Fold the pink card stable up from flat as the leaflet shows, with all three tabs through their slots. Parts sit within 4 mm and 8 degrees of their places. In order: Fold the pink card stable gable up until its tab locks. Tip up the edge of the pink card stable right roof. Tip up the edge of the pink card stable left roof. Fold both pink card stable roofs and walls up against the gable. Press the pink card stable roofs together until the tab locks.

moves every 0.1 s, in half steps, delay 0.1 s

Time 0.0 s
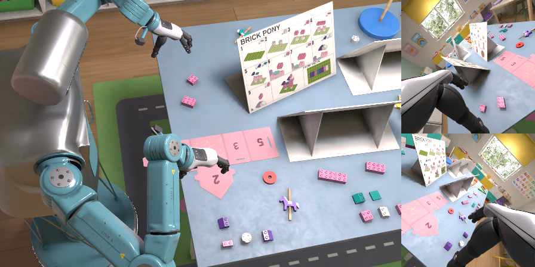C559 R513764381500600500597500525096t515488623i521606624m504606625e485745308 L488770493500600500403500475096t515512623i521394624m504394625e426749543

hold
B500501498
B499504492
B497509484
B496514475
B495519467
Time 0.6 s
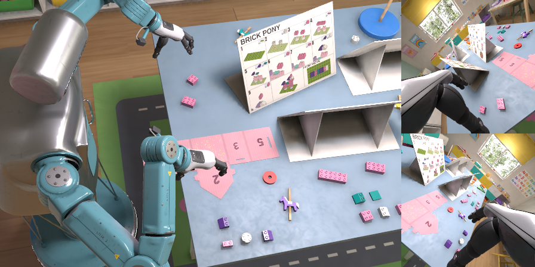C559 R511764379500600500598500521096t515488623i521606624m504606625e481745307 L489770492500600500402500479096t515512623i521394624m504394625e428749544

B494523459
B494526452
B493530446
B492533440
B492536435
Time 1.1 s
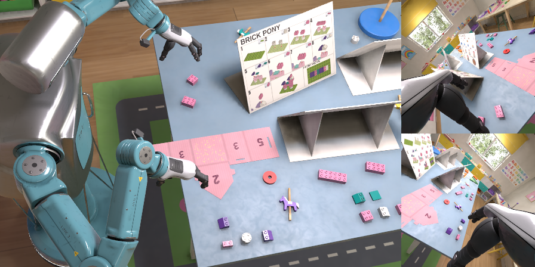C559 R497764371500600500600500504096t515488623i521606624m504606625e458745306 L496770487500600500400500496096t515512623i521394624m504394625e443749548

B491539430
B491541426
B491543422
B491545420
B490546418
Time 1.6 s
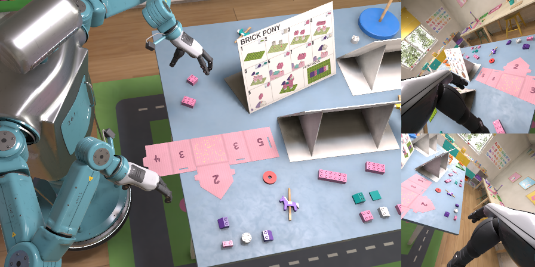C559 R474764365500600500597500476096t515488623i521606624m504606625e419745312 L504770476500600500403500524096t515512623i521394624m504394625e470749550

B490546417
B490545417
B490545419
B491544420
B491543423
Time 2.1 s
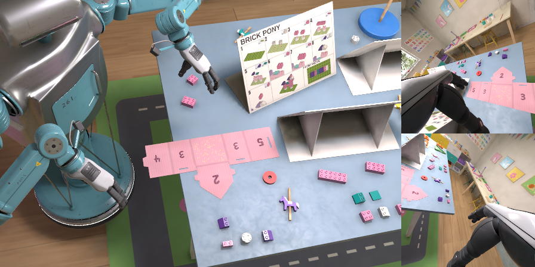C559 R447764365500600500585500448096t515488623i521606624m504606625e378745332 L510770461500600500415500552096t515512623i521394624m504394625e500749542

B491541426
B491539430
B492536435
B492533441
B493529447
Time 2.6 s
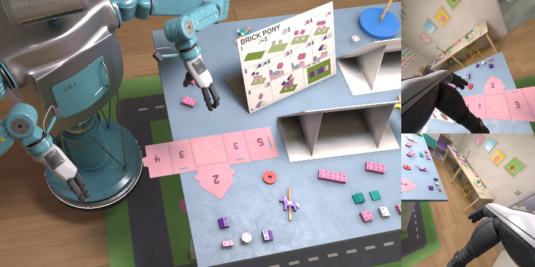C559 R424764372500600500568500427096t515488623i521606624m504606625e348745359 L511770448500600500432500573096t515512623i521394624m504394625e523749528

B494526453
B495522460
B495517468
B496513476
B498509484
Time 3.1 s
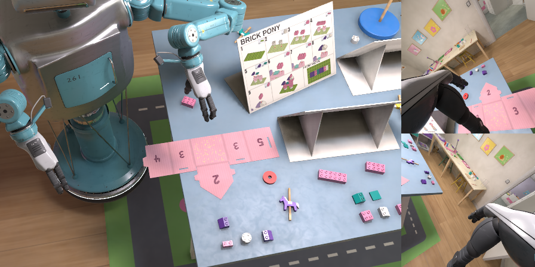C559 R413764379500600500556500417096t515488623i521606624m504606625e335745379 L510770441500600500444500583096t515512623i521394624m504394625e535749517

B499504492
hold
hold
hold
hold
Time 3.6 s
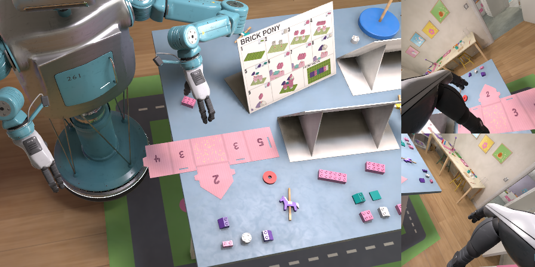C559 R411764380500600500554500416096t515488623i521606624m504606625e332745383 L509770439500600500446500584096t515512623i521394624m504394625e537749514

hold
L498500497500502500500
L494502489501506502500e501490494
L491506482505510503500e501480489
L487506474508512504500e501472482
L485506468509514505500e501464479
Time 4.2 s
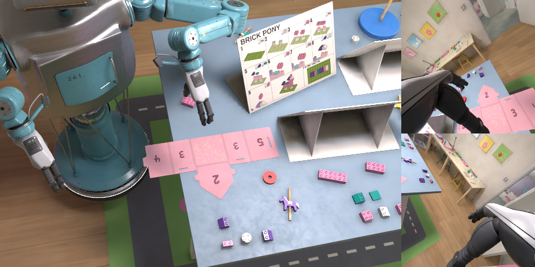C559 R411764380500600500554500416096t515488623i521606624m504606625e333745383 L508770437499600502449498586096t515512623i521394624m504394625e537747513

L488508466509516505500e499456480
L493508465509514505500e499448483
L500506464507512505500e495448481
L508504465507508505500e494446487
L518500468505506503500e491442489
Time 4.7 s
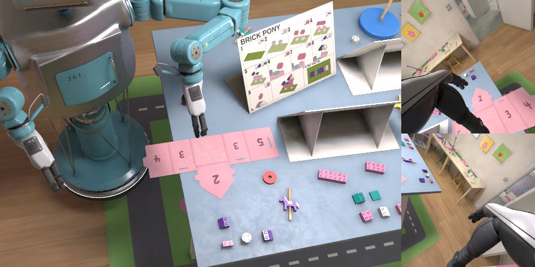C559 R411764380500600500554500416096t515488623i521606624m504606625e333745383 L506772429495599511461488591096t515512623i521394624m504394625e537735507

L527496473e489436496
Re500500500 L533492477500498500500e489444499
L535490480500496500500e488452502
L533490487499496498500e490464500
L527490492499496498500e492474503
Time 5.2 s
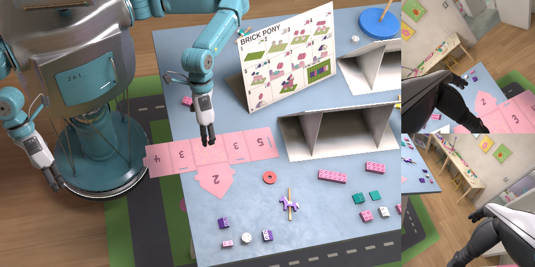C559 R411764380500600500554500416096t515488623i521606624m504606625e333745383 L513771422494599514462485591096t515512623i521394624m504394625e534721506

L516492495e495482504
hold
hold
hold
hold
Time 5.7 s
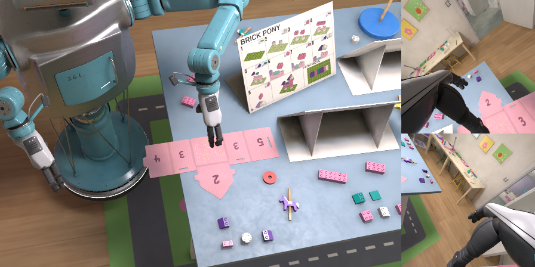C559 R411764380500600500554500416096t515488623i521606624m504606625e332745383 L516770421494599513460486591096t515512623i521394624m504394625e533717506

R520502512499494498500t500502501i500498501m500498500 L501510494t500498501i500502501m500502500
R542504528496486498500t500507501i500493501m500492500 L501522489501502502500t500493501i500507501m500508500
R565510540495478497500t500511501i500489501m500488500 L505534483504504502500t500489501i500511501m500512500
R580518549493474495500t500512500i500487500m500488500 L505540481504506502500t500488500i500513500m500512500
R586524554495472494500t500512500i500489500m500488500 L502544480504506502500t500488500i500511500m500512500
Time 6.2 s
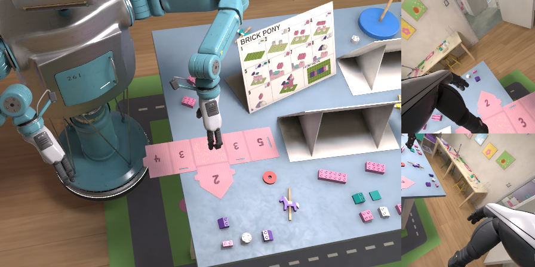C559 R419765384501600498562497421088t515495624i521598626m504599625e340746381 L517774419494599515462484591088t515505624i521402626m504401625e533718504

R585528555495470494500t500512500i500489500m500488500 L502544480504506502500t500488500i500511500m500512500
R584532554495470494500t500514500i500488500m500488500 L502546480504504502500t500486500i500512500m500512500
R584536554494470492500t500513500i500489500m500488500 L503546482504504502500t500487500i500511500m500512500
R582538552495470491500t500511500i500488500m500488500e562526504 L503546482506506501500t500489500i500512500m500512500
R581540550495470491500t500509500i500488500m500488500 L503546482506506501500t500491500i500512500m500512500e494514474
